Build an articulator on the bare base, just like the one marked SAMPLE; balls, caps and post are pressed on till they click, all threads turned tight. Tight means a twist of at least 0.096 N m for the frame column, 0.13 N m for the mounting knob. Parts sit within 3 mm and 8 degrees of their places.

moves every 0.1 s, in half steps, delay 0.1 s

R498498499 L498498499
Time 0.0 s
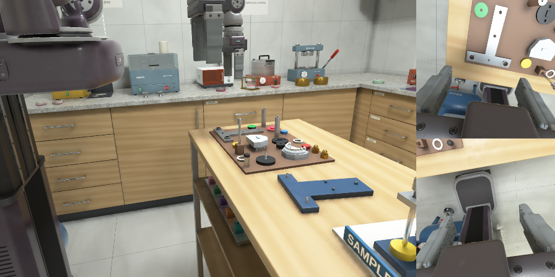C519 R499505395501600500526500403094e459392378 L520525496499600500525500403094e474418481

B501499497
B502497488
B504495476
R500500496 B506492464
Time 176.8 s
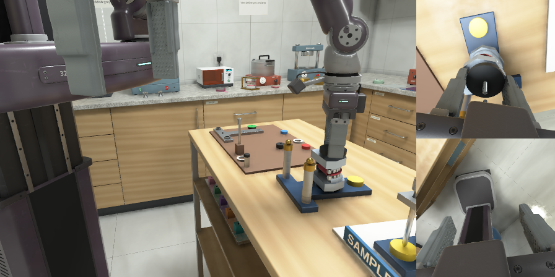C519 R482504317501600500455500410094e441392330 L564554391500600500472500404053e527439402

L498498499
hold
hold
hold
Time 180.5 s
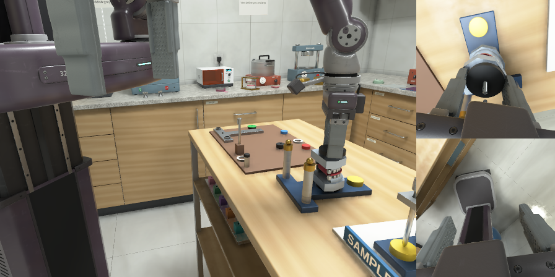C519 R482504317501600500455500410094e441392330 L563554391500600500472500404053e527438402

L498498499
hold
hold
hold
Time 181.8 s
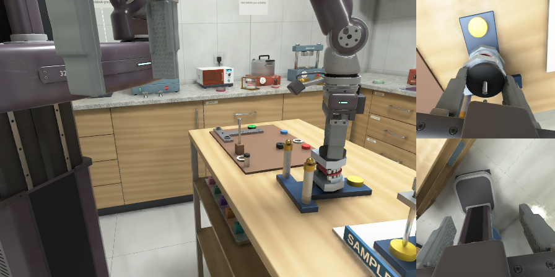C519 R481504317501600500455500410094e441392330 L563554390500600500472500404053e527439402

hold
L500498500
hold
hold
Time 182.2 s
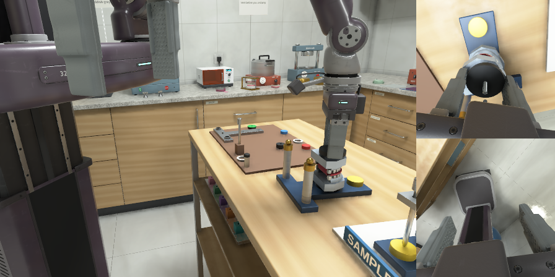C519 R482504317501600500455500410094e441392330 L563554390500600500472500404053e527438402

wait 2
L499496502
L499494502
L498496499
L498500499
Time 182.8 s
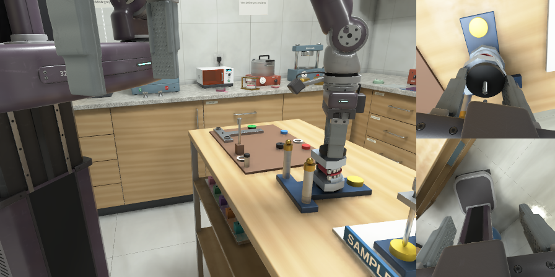C519 R482504317501600500455500410094e441392330 L564554391500600500472500404053e527438402

L497504501
L497506501
L497498501
hold
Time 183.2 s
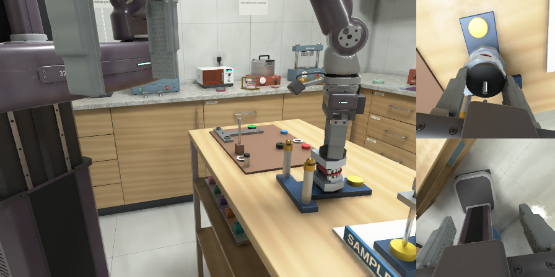C519 R481504317501600500455500410094e441392330 L563554391500600500472500404053e527439402

hold
hold
hold
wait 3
L499494502
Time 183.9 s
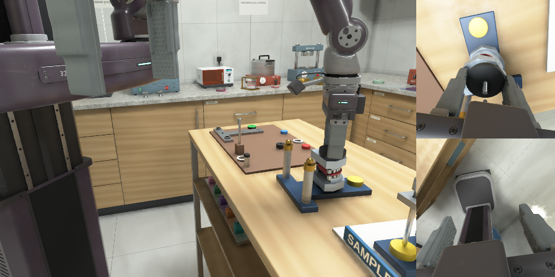C519 R482504317501600500455500410094e441392330 L564554391500600500472500404053e527439402

L498494504
L496496505
L496498505
L498498506
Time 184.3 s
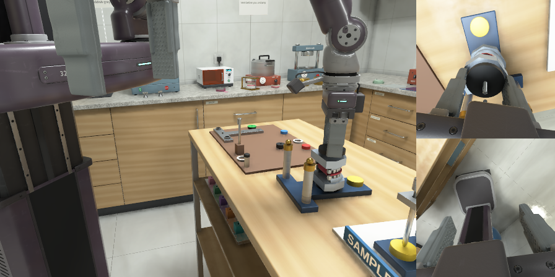C519 R482504317501600500455500410094e441392330 L563554391500600500472500404053e527438402

L498502504
L497504501
L498506499
L498508499
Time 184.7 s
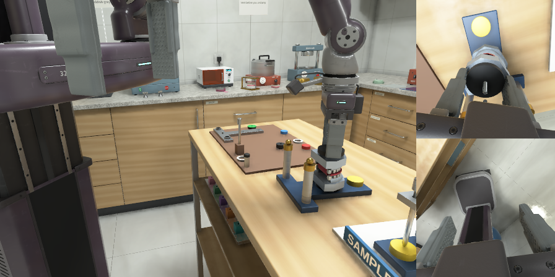C519 R482504317501600500455500410094e441392330 L563555392500600500472500404053e527439403

hold
L497498501
hold
hold
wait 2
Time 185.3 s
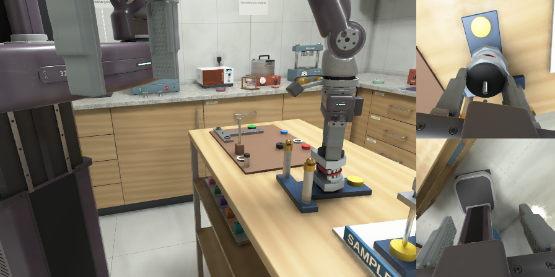C519 R482504317501600500455500410094e441392330 L563556392500600500472500404053e527439403

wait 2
L498498499500498500500
hold
L498498499498498499500
hold
L498498499500498500500
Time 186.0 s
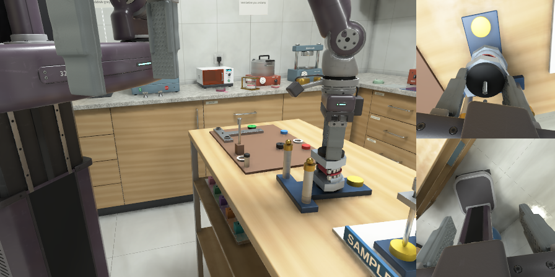C519 R482504317501600500455500410094e441392330 L563556392500600500473500404053e527439403

hold
L498498499500498500500
hold
L498498499500498500500
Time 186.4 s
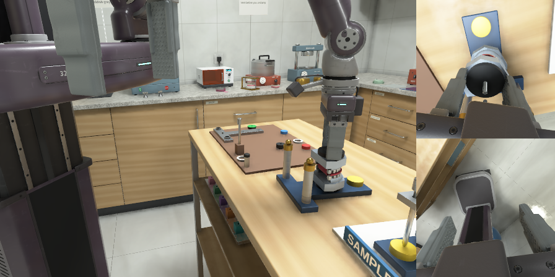C519 R482504317501600500455500410094e441392330 L563556392500600500475500403053e527439402

hold
L498498499500498500500
hold
L498498499499498497500
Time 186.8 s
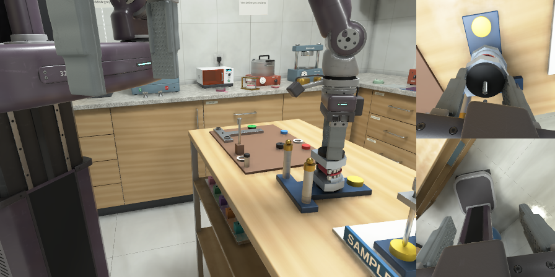C519 R482504317501600500455500410094e441392330 L563556391499600500476500403053e527439402

hold
L498498499500498500500
hold
L498498499500498500500
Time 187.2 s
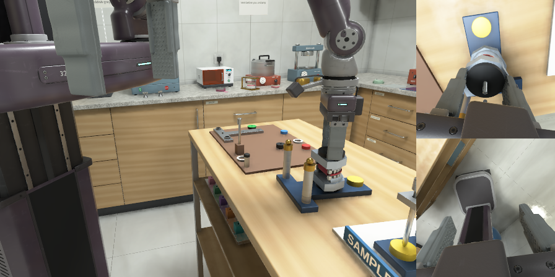C519 R482504317501600500455500410094e441392330 L563556391500600500477500403053e527439402

hold
L498498499500498500500
L498498499500498500500
L498498499500498500500
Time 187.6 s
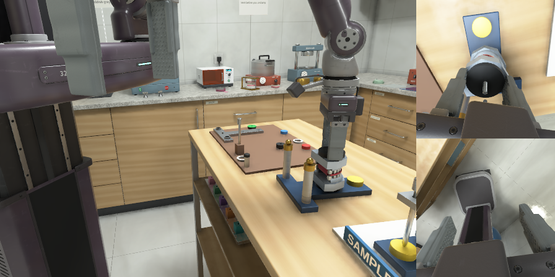C519 R482504317501600500455500410094e441392330 L563556391500600500479500402053e527439402

hold
L498498499500498500500
hold
L498498499500498500500
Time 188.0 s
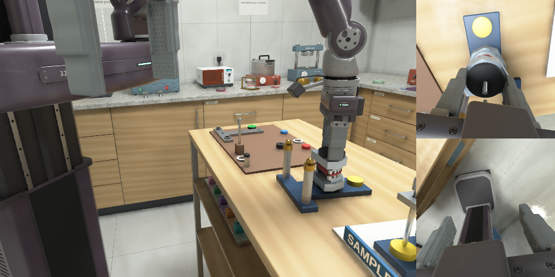C519 R482504317501600500455500410094e441392330 L563556391500600500480500402053e527439402

hold
L498498499498498499500
hold
hold
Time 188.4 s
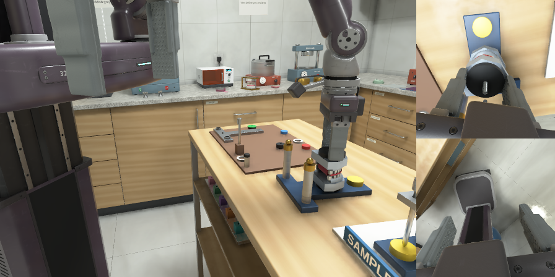C519 R482504317501600500455500410094e441392330 L564556391500600499481499402053e527439402

L497500501500500500511
hold
hold
hold
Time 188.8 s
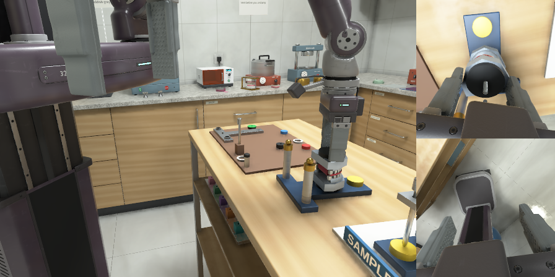C519 R482504317501600500455500410094e441392330 L563556391500600499481499402064e527439402

L497494501
L497476503
L494458508
L485446530500496500500
L474444554502492501497
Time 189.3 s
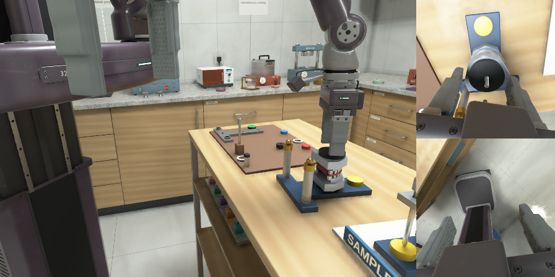C519 R482505317501600500455500410094e441392330 L563550393500600499482499402064e525432405

L465464576502490501500
L457488588502490501500
L457504595502488501500
L458514593501488503497
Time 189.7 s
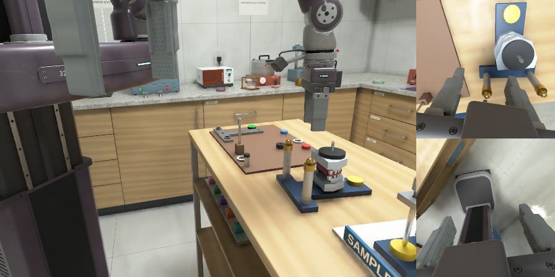C519 R481504317501600500455500410094e441392330 L556543407501600499488500401061e521426413

L458518593501490503500
L457520595502490501500
L455520594503488499500
L456518592503488499497
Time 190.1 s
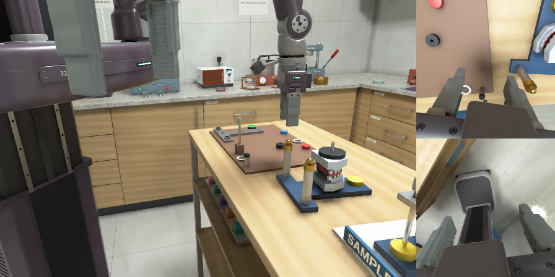C519 R482504317501600500455500410094e441392330 L547548429500600499497499400058e520426429

L455520594502488501500
L457520595502488501500
L455520594502488501500
L456520592502488501497
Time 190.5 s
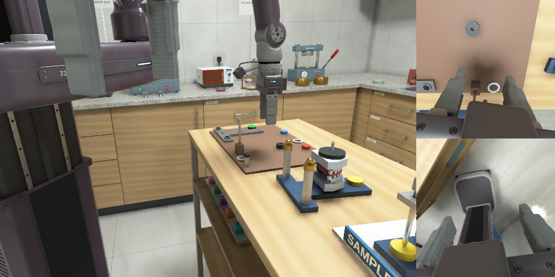C519 R482504317501600500455500410094e441392330 L538552450500600499506499400055e517429445

L456520592502488501500
L455518594502488501500
L455518594502490501500
L456520592504490500497
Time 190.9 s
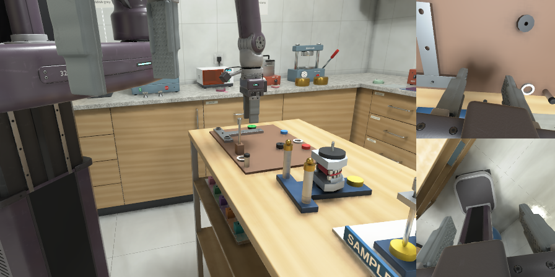C519 R482504317501600500455500410094e441392330 L529557470500600498515498401052e511433460

L457520588504488500500
L461518579502490501500
L469518561502492501500
L478516541
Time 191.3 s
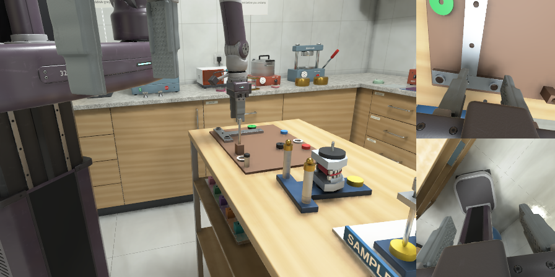C519 R482504317501600500455500410094e441392330 L521561488500600499522499402049e505439471

L489508521502498501500
hold
hold
hold
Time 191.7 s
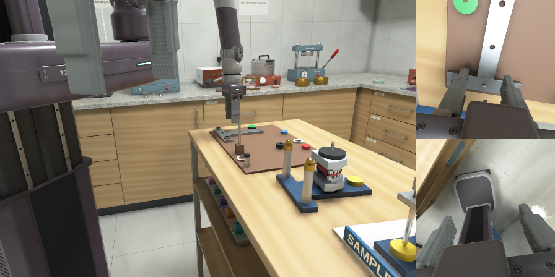C519 R482504317501600500455500410094e441392330 L519563492500600499524499403049e504440473

hold
hold
L500514496
L501530494500502500500
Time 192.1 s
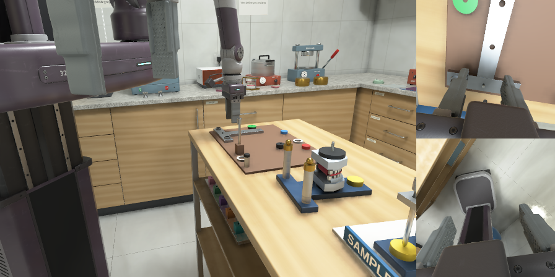C519 R482504317501600500455500410094e441392330 L519563492500600500524500403049e504440473

L501542494
L500546496
L499540497
L498530499
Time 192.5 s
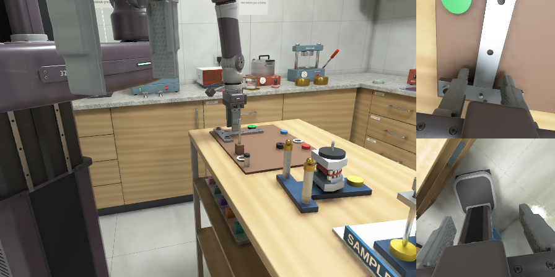C519 R482504317501600500455500410094e441392330 L520573491500600499523499403049e506450475

L498516499
hold
hold
L498496499502500501460
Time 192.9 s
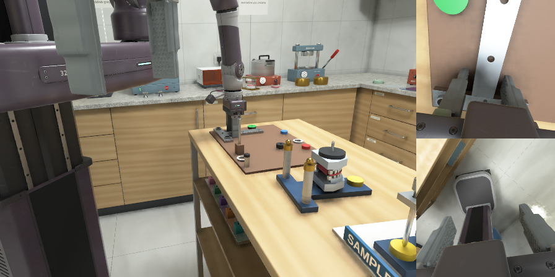C519 R482504317501600500455500410094e441392330 L520576491500600499523499403049e506452475

L498498499500500500460
L501498498500500500460
L498500499501500498490
L498498499501500498490
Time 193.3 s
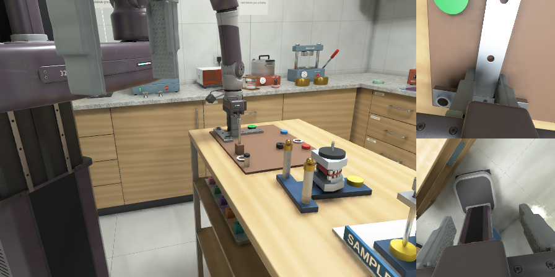C519 R482504317501600500455500410094e441392330 L520576491500600500523500403031e507452475

L498498499500500500490
hold
hold
hold
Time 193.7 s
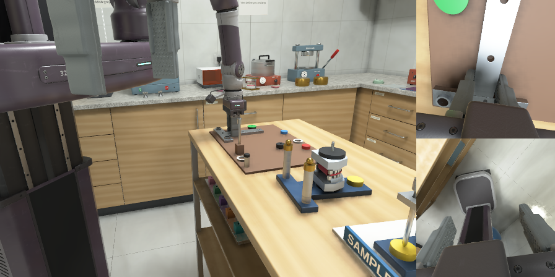C519 R482504317501600500455500410094e441392330 L520576491500600500523500403031e507452475

hold
L500478496
L502454490
L507430475
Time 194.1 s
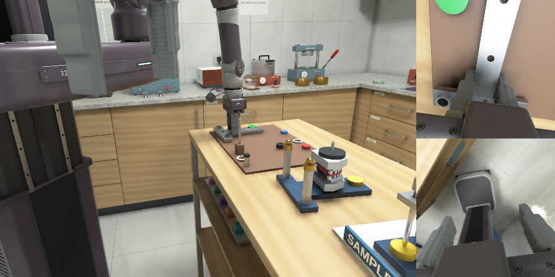C519 R482504317501600500455500410094e441392330 L520573490500600500523500403031e506450475

L513416455500502500500
L518414443
L521420433497502501500
L524428425497504501500
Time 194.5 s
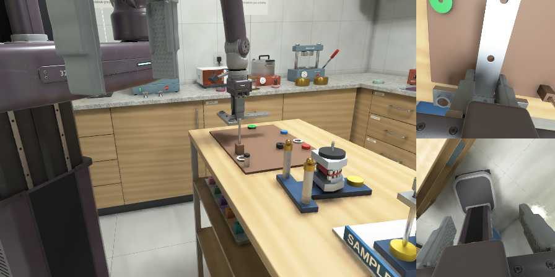C519 R481504317501600500455500410094e441392330 L523556481500600501522501402031e507434466

L527438418
L528452410498504499500
L531468404498504499500
L532482401498504499500
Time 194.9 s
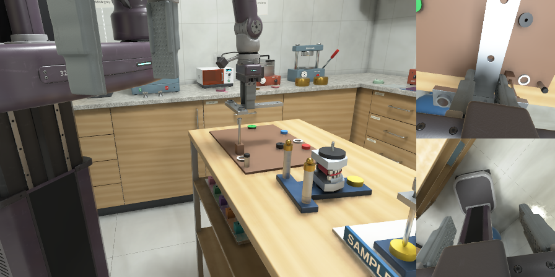C519 R482504317501600500455500410094e441392330 L530544460500600501519501402031e509421448

L534490397498504499500
L531496398497504501500
L534496397497504501500
L534496397496504498500
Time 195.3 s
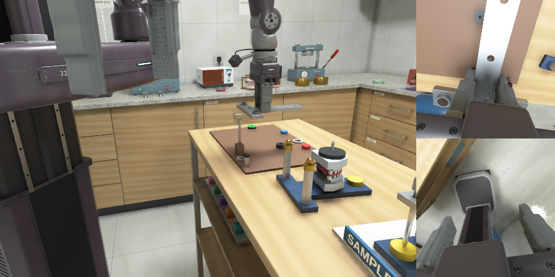C519 R482504317501600500455500410094e441392330 L538543439499600501516501401031e514420433

L532498396496504498500
L531498398498504499500
L534496397498504499500
L531496398498504499500
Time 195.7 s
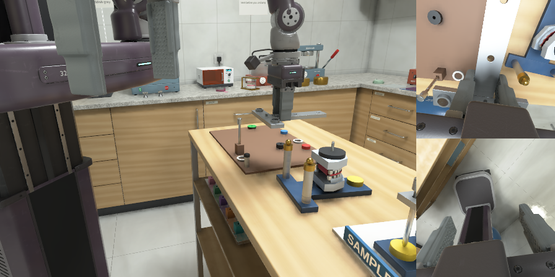C519 R482504317501600500455500410094e441392330 L545543416499600501513501401031e517422418

L530496400498504499500
L529498403498504499500
L528502410496504498500
L521506433
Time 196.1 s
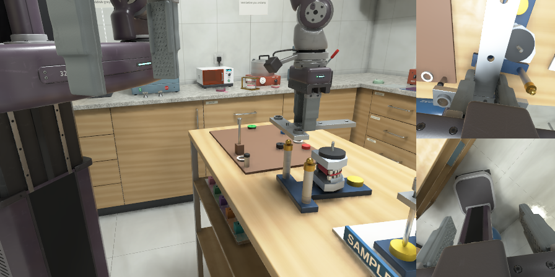C519 R482504317501600500455500410094e441392330 L552543396500600501510501401031e519425405

L515510456498502499500
L507506479
hold
hold
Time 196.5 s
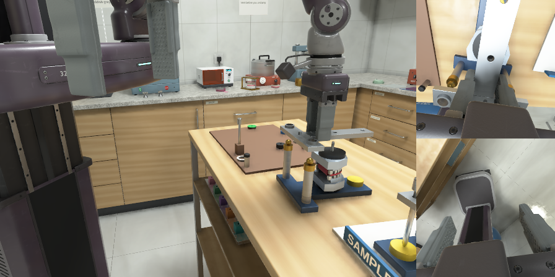C519 R482505317501600500455500410094e441392330 L555545390500600500509500400031e520428402

hold
hold
L498502499
L498506499
L497508501500502500500
